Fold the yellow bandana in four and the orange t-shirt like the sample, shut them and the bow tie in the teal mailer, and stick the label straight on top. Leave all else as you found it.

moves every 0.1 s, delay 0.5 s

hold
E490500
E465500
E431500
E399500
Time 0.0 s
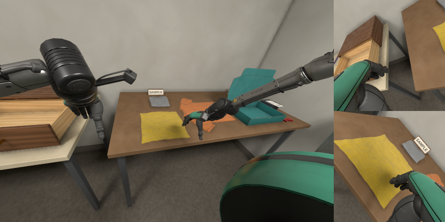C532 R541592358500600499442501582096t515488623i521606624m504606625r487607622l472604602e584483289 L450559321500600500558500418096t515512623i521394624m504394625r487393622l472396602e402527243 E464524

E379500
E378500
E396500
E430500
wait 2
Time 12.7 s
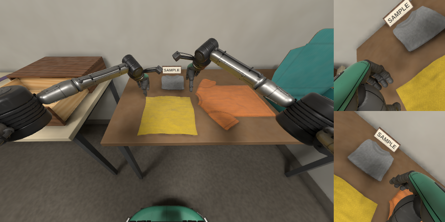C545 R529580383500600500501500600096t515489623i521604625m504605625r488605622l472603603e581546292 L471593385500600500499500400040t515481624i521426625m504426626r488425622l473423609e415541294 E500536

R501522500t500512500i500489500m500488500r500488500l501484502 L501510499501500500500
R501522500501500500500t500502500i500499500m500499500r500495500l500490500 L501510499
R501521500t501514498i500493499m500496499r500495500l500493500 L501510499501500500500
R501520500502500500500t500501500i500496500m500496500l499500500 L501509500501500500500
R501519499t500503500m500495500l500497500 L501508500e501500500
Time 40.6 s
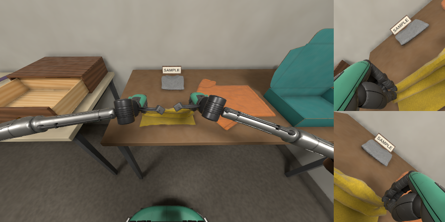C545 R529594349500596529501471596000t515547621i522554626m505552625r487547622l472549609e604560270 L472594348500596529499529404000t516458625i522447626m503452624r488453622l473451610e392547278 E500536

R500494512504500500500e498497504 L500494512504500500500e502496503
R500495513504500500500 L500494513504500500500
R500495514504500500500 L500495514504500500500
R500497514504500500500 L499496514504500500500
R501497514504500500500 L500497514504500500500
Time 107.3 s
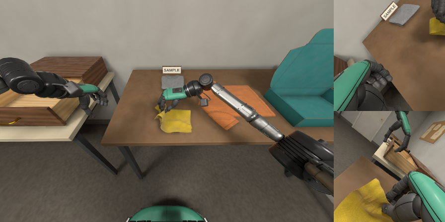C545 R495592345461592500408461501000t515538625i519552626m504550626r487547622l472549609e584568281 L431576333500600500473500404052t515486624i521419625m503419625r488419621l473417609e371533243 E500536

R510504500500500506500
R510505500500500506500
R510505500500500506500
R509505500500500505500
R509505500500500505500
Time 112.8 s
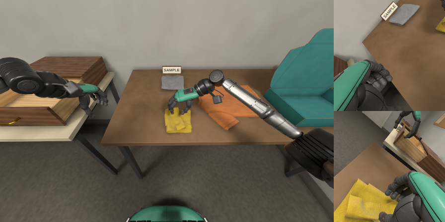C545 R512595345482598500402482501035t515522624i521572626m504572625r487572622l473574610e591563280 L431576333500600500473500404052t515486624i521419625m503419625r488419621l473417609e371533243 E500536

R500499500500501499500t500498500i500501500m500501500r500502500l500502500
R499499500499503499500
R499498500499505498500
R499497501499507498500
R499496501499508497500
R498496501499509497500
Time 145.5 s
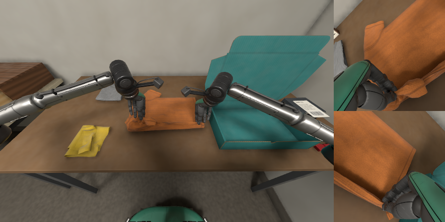C545 R536599334500595468501532595000t515541625i521553626m504551626r487547622l472549609e603555274 L471590335499595468499468405000t515460625i522448626m505449625r488453622l473451610e397544284 E500535

R500502505496500500500 L500505511497500500500
R500502504497500500500 L500507510497500500500
R500502504497500500500 L500508510497500500500
R500502503497500500500 L500508509497500500500
R500502503497500500500 L499508509497500500500
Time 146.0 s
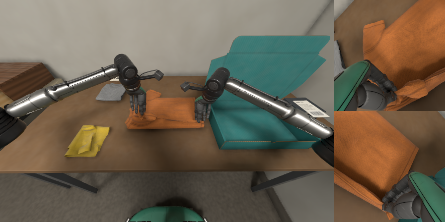C545 R536599337500592460501540592000t515541625i521553626m504551626r487547622l472549609e600555277 L471590342499592460499460408000t515460625i522448626m505449625r488453622l473451610e403544287 E500535

R500502503497500500500 L500507508497500500500
R500502503 L500507507498500500500
R500502503498500500500 L500506506498500500500
R500502502498500500500 L500506505498500500500
R500502502498500500500 L500505504
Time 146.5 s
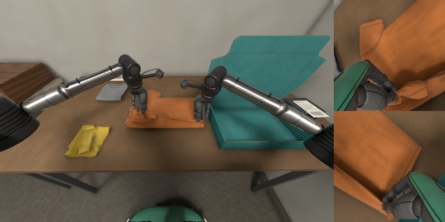C545 R536600339500589455501545589000t515541625i521553627m504551626r487547622l472549609e597555280 L471594348499589455499455411000t515460625i522448626m505449625r488453622l473451610e408545290 E500535

L500503503499500500500
hold
hold
hold
hold
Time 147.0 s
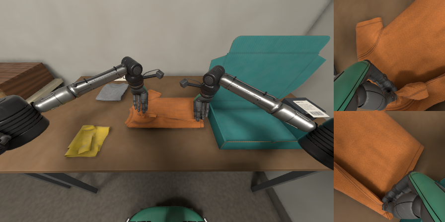C545 R536601340500587451501549587000t515542625i521553627m504551626r487547622l472549609e595555281 L471597351499587451499451413000t515460625i522448626m505449625r488453622l473451610e412546292 E500535

hold
L499499500
hold
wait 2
R500500501 L500501501
R500500502499500500500 L500502502499500500500
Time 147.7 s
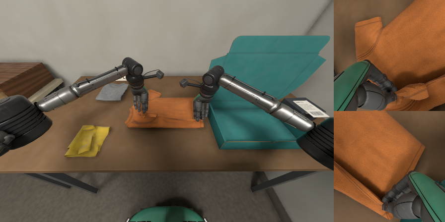C545 R536601340500587450501550587000t515542625i521553627m504551626r487547622l472549609e594556281 L471598352499586450499450414000t515460625i522448626m505449625r488453622l473451610e413546292 E500535

R500500503 L501504503
R500501504498500500500 L501504504499500500500
R500502505 L501505505498499500500
R500502505498500500500 L501505506
R500502505 L500506506499500500500
R500502504 L500505505
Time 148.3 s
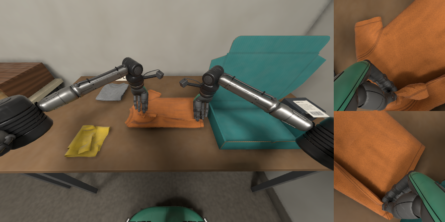C545 R536601341500586449501551586000t515542625i521553627m504551626r487547622l472549609e594556282 L471598352499586449499449414000t515460625i522448626m505449625r488453622l473451610e413546293 E500535

R500503504 L500505505
R500503504 L500505504
R500502503 L500504504e503498502
R500502502 L500503503
R500501501
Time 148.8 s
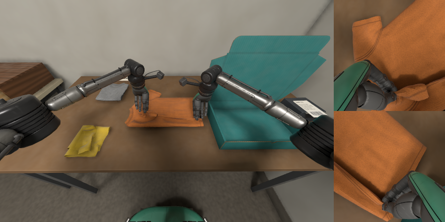C545 R536603343500585447501553585000t515542625i521553627m504551626r487547622l472549609e592555283 L471601355499585447499447415000t515460625i522448626m505449625r488453622l473451610e417547294 E500535

hold
hold
hold
Rt504531484i498480491m501492495r500501500l500501500 L500500500t504469485i497519492m499508496r500499500l499499500
Rt502517492i499491496m501499498r500507501l498507501 Lt502482492i498508496m499501498r499492501l499495500
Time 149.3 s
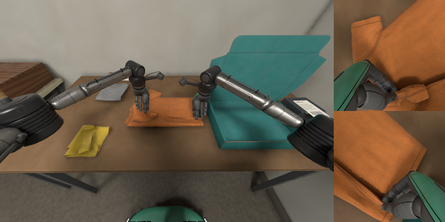C545 R536604345500585447501553585000t515542625i521553627m504551626r487547622l472549609e590556284 L471603357499585447499447415000t515460625i522448626m505449625r488453622l473451610e419547294 E500535

Rt500497498i499505499m500510499r499515500l499515501 Lt501502498i499493499m499490499r500487501l498487501
Rt499486499i499512499m500515500r500516500l500516500 Lt500512500i499486500m500488500r500485500l500482500
Rt500484500i500515500m500514500r501511500l501511499 Lt501515500i500485499m500486500r501491499l501486500
Ri500510499m500508500r501507500 Lm500492501r500492499l501493499
Rt500495500i500503499m500502500l501504499 Lt500505500i500497499l501497499
Ri500499499l501503500 Lt500501500i500501500
Rt500501500 Lm500501500
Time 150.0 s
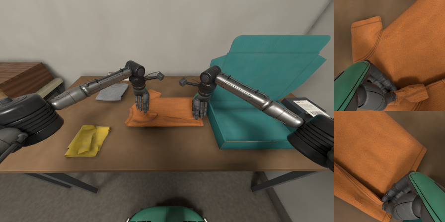C545 R536604345500585447501553585000t515542624i521555626m504554625r487553622l471555610e590556284 L471603357499585447499447415000t514459624i521446626m504446625r487447622l472446610e419547294 E500535

Lt500499500
hold
hold
hold
R500499500502500501500 L500499499501500499500
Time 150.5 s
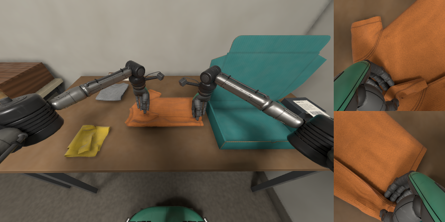C545 R536604345500585447501553585024t515527624i521567625m504566625r487566622l472568609e590556284 L471603357499585447499447415024t515473624i521434625m504433625r488434621l473432609e419547295 E500535

R500498500504500501500 L500499499504500499500
R500498499506500500500 L500498499506500500500
R500499499507500500500e509497495 L500498500507500500500
R501499500508500500500 L500499500508500500500
R501499501509500500500 L500499500509500500500
R500499501510500500500 L500499501510500500500
R499499501511500500500 L500499502510500500500
R499499503511500500500 L500500504511500500500
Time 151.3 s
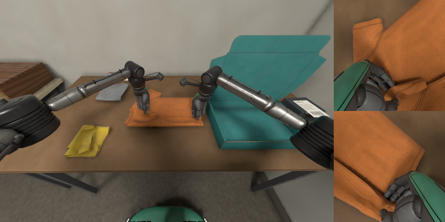C545 R536603345499587451501549587023t515528624i521566625m504566625r487567622l472569609e592556283 L472603357500587451499451413023t515472624i521434625m504434625r488434621l473432609e416547294 E500535

R499500506511500500500 L500501507512500500500
R500501508512500500500 L500501509512500500500
R499501509512501500500 L499501511512500500500
R498500511511502500500 L500499514511500500500
R497498513511504500500 L500498518510500500500
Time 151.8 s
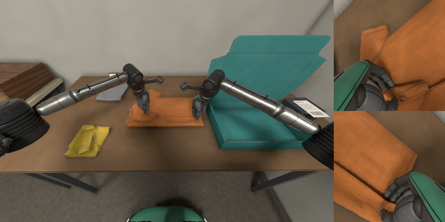C545 R536604346500594466501534594023t515528624i521566625m504566625r487567622l472569609e597556279 L472603358500594466499466406023t515472624i521434625m504434625r488434621l473432609e411548291 E500535

R496496514509505499500 L500495520509500500500e503497503
R495493515508506499500 L500493521508500500500
R493489515505505498500 L500489520506500500500
R492486514503504497500 L500486518504500500500
R492483512502504496500 L499483515
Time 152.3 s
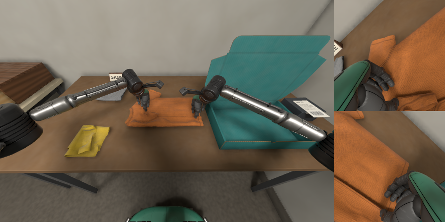C545 R535604351499599486502514599023t515528624i521566625m504566625r487567622l472569609e599557277 L472604364500599486499486401023t515472624i521434625m504434625r488434621l473432609e407549289 E500535

R493483510501503496500 L500483513502500500500
R494483508501502497500 L500484510
R494486506501502498500 L500485508
R497491504 L500491505
hold
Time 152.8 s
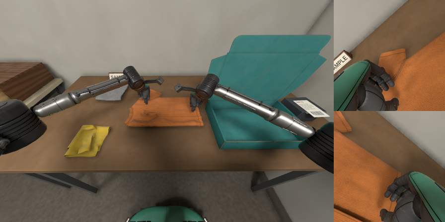C545 R533600359502600497511503599023t515528624i521566625m504566625r487567622l472569609e595557280 L472599375500600497499497400023t515472624i521434625m504434625r488434621l473432609e410547291 E500535

R500499500
hold
R500499501t500496500i500503500m500504500r500504500l500504500 L499499500t500503500i500496500m500496500r500496500l500496500
R500499505500500499500t500493500i500506500m500506500r500507500l500507500 L499499504t500508500i500492500m500491500r500491500l500492500
R500500510500501499500r500506500l500506500 L499500510501500500500m500492500r500492500
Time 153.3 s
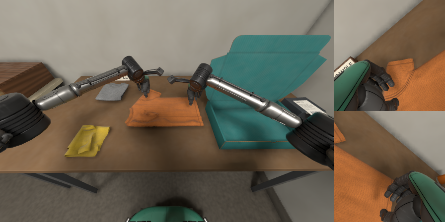C545 R530593363506600499515500599023t515528624i521566625m504566625r487567622l472569609e589555285 L472592380500600499499499400023t515472624i521434625m504434625r488434621l473432609e413545293 E500535

R499501515500502499500e490495507 L500501514l500495500
R499502518500502498500 L501501517
R499502520500502498500 L501501518
R500503520500502498500 L500503519
R500504520500502498500 L499505519
R499506520500502498500 L500506518
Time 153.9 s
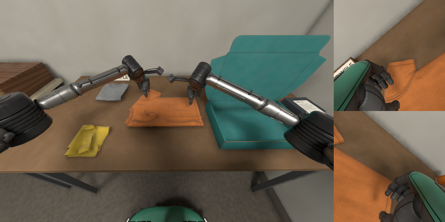C545 R530593365507600499515500599034t515522624i521571625m504571625r487572622l472574609e588554286 L472592382500600499499499400036t515478624i521428625m504427625r488427621l473425609e414545293 E500535

R499507519500502498500 L500507516501500500500
R500507518500502498500 L500507515
R501508516 L499509513
R501510514500501499500 L500510511
R501512512 L500513508
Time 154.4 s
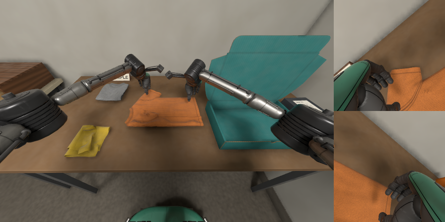C545 R530594375510599498519500598036t515521624i521572625m504572625r487573622l472575609e580553291 L472594391500600500499500400039t515480624i521426625m504426625r487425621l473423609e422545296 E500535

R501513510 L501514507
R502513507 L500513505
R501511505 L500510503
R501506503 L500506501
R500502501
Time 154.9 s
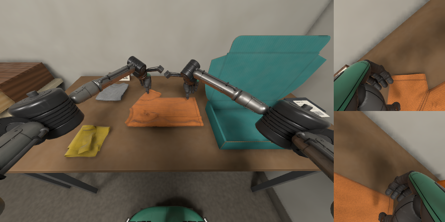C545 R530598384513599496522501598036t515521624i521572625m504572625r487573622l472575609e571552294 L472598399500600500499500400039t515480624i521426625m504426625r487425621l473423609e432546298 E500535

hold
hold
hold
R500500500 L500500500
R501501500 L500501500
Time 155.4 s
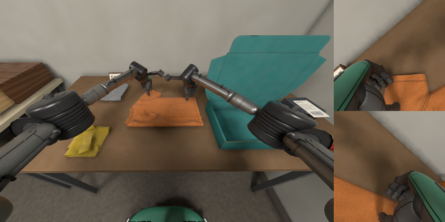C545 R531604388513599496522501598036t515521624i521572625m504572625r487573622l472575609e567553294 L472604401500600500499500400039t515480624i521426625m504426625r487425621l473423609e438547298 E500535

R501502500 L500502500
R501503499 L500502500
R500503499 L500502500
R500503500 L500503500
R500502500 L500503499
R500502500 L500502499
R500502499 L500502500
